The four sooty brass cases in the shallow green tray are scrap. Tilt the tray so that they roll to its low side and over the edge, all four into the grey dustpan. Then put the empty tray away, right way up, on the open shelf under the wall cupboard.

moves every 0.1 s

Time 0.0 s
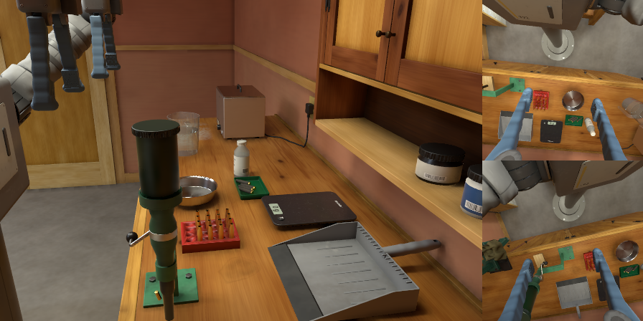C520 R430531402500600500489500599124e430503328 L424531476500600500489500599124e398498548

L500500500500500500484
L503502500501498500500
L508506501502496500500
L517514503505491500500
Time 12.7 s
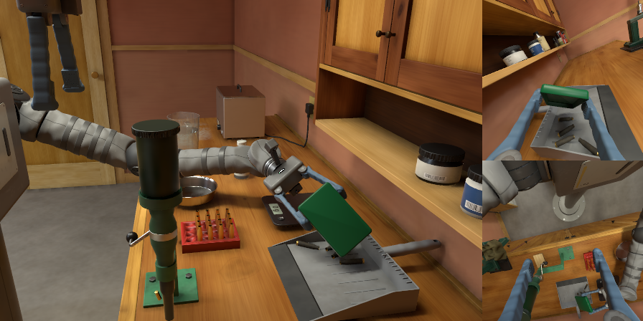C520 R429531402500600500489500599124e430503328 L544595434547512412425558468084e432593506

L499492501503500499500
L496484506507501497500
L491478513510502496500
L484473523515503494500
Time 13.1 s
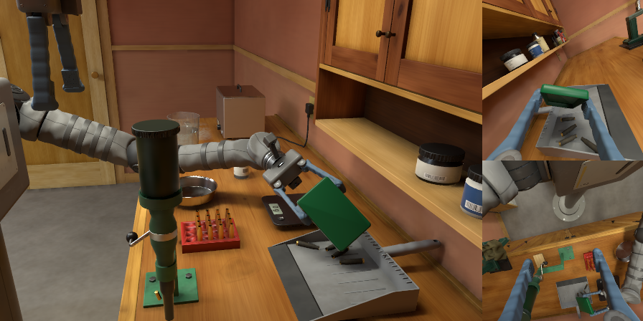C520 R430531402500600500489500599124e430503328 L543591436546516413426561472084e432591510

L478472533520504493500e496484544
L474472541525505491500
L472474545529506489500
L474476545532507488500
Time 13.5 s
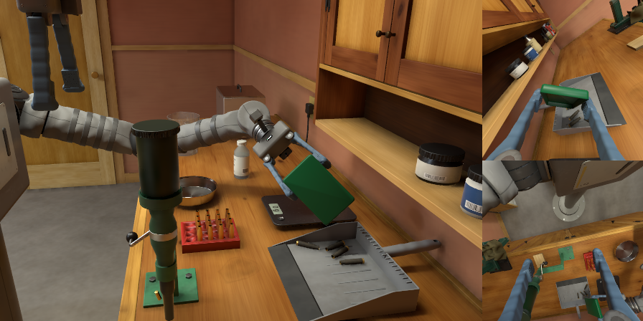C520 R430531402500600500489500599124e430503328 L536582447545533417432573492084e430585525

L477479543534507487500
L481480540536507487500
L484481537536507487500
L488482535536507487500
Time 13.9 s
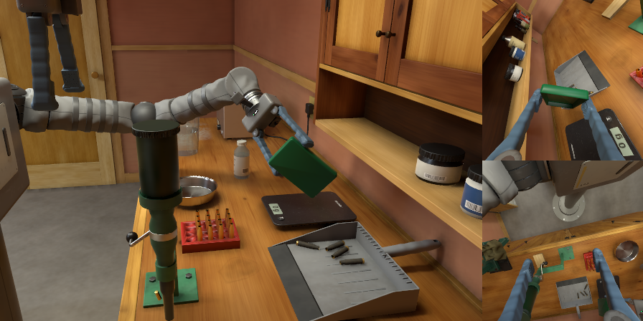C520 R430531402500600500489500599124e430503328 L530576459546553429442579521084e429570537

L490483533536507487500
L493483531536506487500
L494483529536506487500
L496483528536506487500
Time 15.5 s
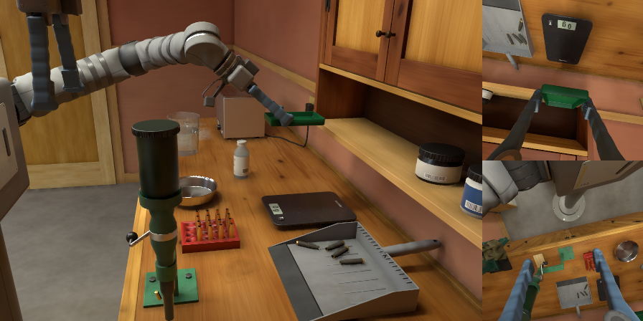C520 R430531402500600500489500599124e430503328 L526558488574566510486501599084e423529543

hold
hold
L500500500
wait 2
L505500501
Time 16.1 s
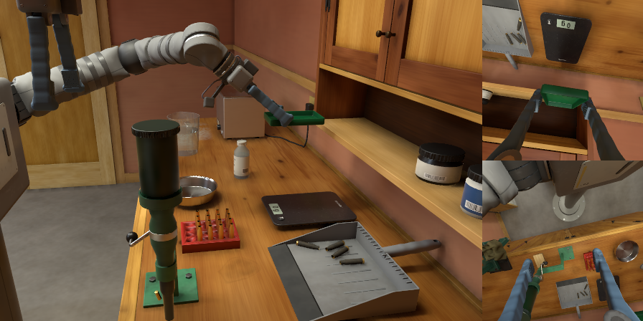C520 R430531402500600500489500599124e430503328 L526558489575566511486500599084e423528543

L511501502
L521501504
L531502505
L542501507
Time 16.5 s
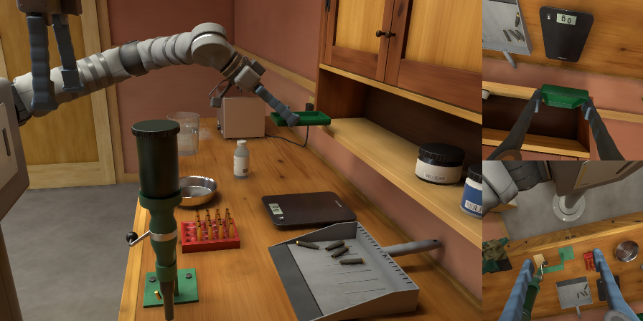C520 R429531402500600500489500599124e430503328 L532558490574566511486500599084e425529540

L549502508
L553503510
L552503510
L549503509
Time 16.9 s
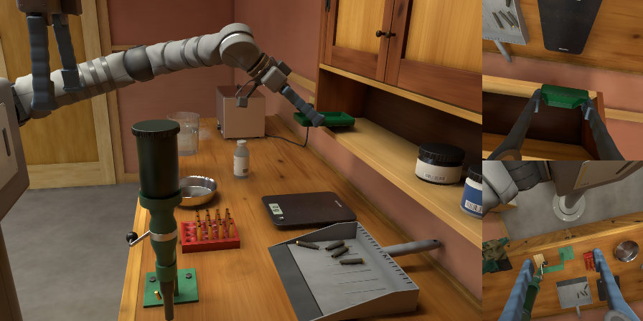C520 R429531402500600500489500599124e430503328 L548559492574566511486500599084e431532530

L545503508
L539504507
L533504506
L525506505
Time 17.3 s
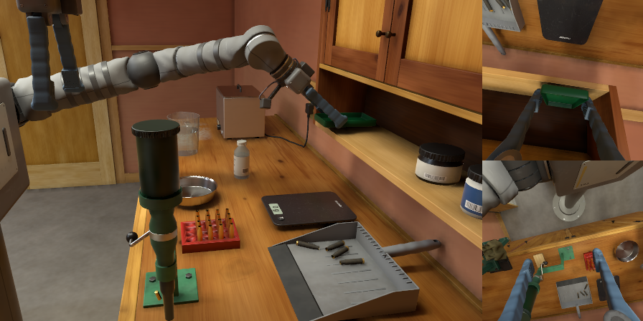C520 R430531402500600500489500599124e430503328 L561560495574566511486500599084e436535517

L519507503
L512507502
L506507501
L503506500
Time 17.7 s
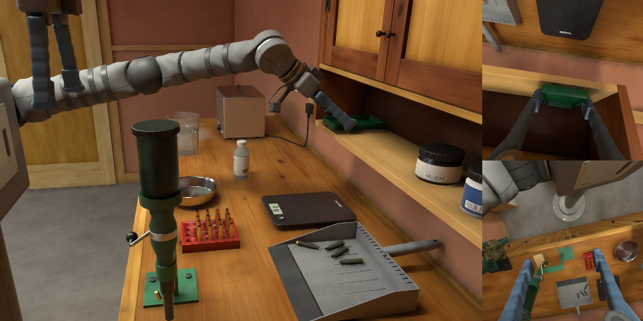C520 R430531402500600500489500599124e430503328 L566563495575566511486500599084e438536510

L501504501
hold
hold
L500501500500500500524
hold
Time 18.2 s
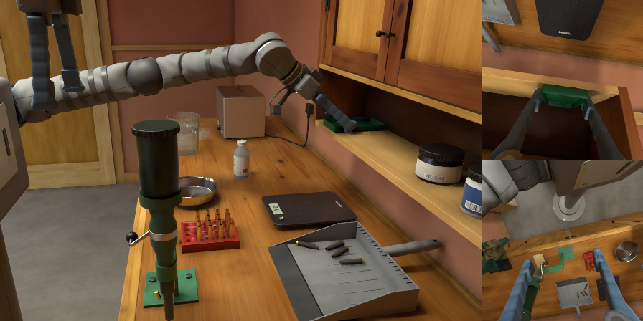C520 R429531402500600500489500599124e430503328 L566564495575566511486500599084e438537510

hold
hold
L500500500
hold
hold
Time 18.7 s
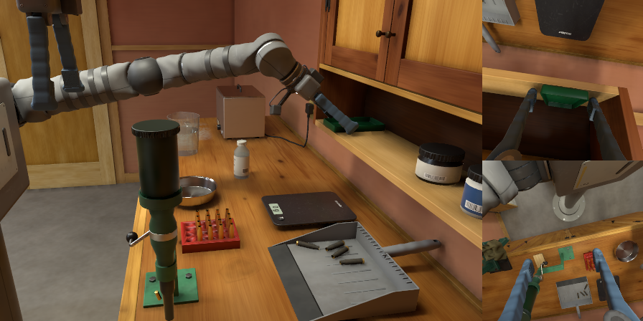C520 R430531402500600500489500599124e430503328 L566564495575566511486500599108e438537510

hold
L499499500
L497498500
L493497499
L486494497
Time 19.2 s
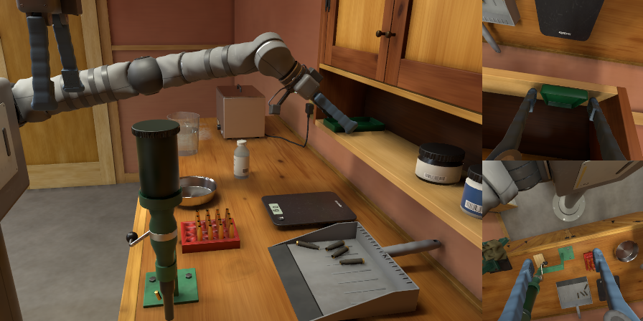C520 R430531402500600500489500599124e430503328 L565563495575566511486500599108e438537512

L477491495
L466488494
L455486493
L445485491e478484548
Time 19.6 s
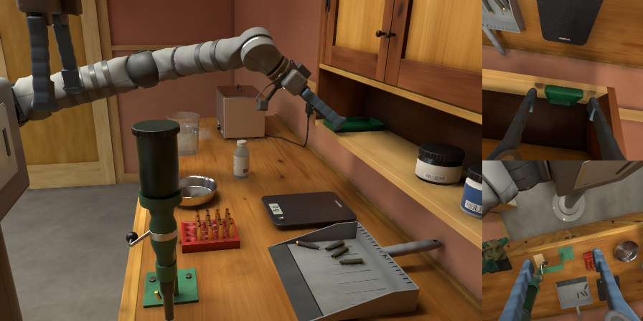C520 R430531402500600500489500599124e430503328 L556560494575565511486500599108e434533523

L439486490e476484546
L439487490
L443488491
L455491493
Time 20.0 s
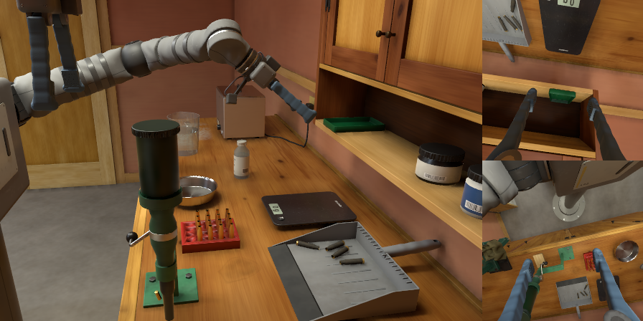C520 R429531402500600500489500599124e430503328 L537555491575565511486500599108e426528537

L468493494
L482497496
L491498498
hold
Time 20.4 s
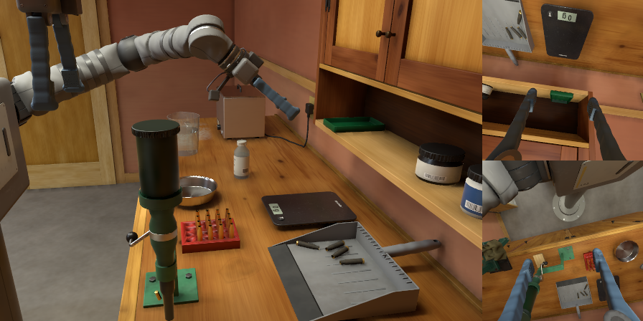C520 R429531402500600500489500599124e430503328 L529554489575565511486500599108e423525541

hold
hold
hold
hold
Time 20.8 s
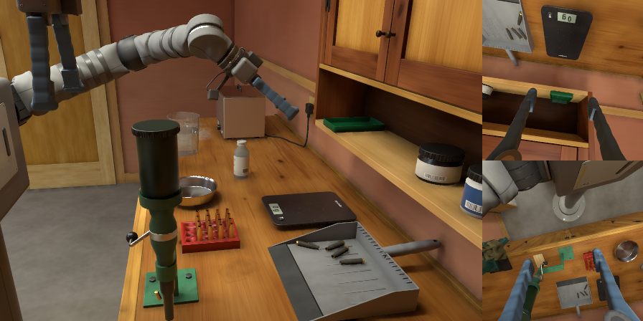C520 R429531402500600500489500599124e430503328 L529554489575566511486500599108e423525541

hold
hold
hold
hold
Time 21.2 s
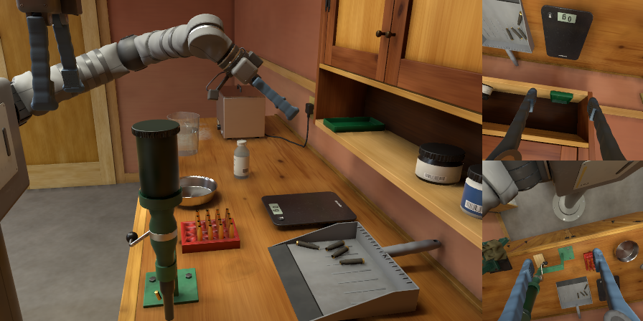C520 R429531402500600500489500599124e430503328 L529554489575566511486500599108e423525541

done
